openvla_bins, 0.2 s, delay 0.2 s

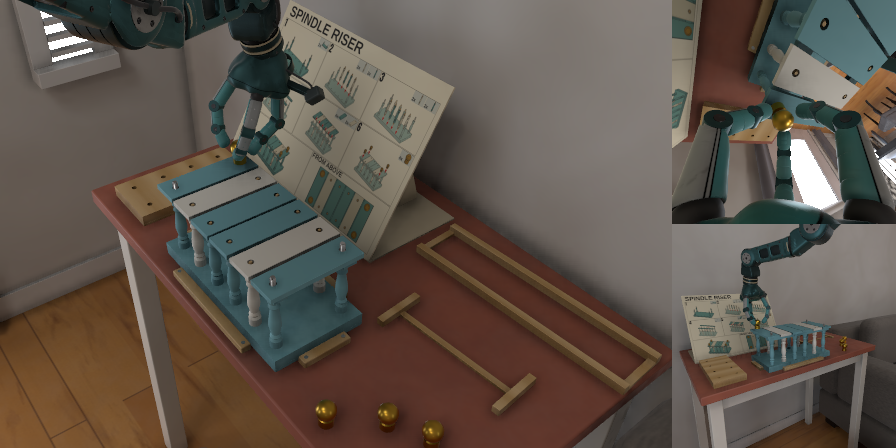R -148 -121 1112, -32 86 39, -75 3 -67, 33, tips 0 -25 152, 22 13 152, -21 12 152. Base. Camera 763, 1 -78 -62

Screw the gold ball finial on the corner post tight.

128 128 128 128 128 128 38 128 128 128 126 127 128 130 127 128 128 128 128
